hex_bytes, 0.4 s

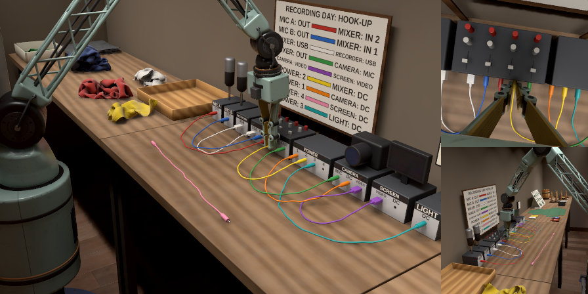R 177 631 1516, 9 99 6, 55 0 -84, 11. Base. Camera 686, 0 40 92, 100 -1 0

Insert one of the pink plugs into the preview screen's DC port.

8028057D4800800800DF2800800800
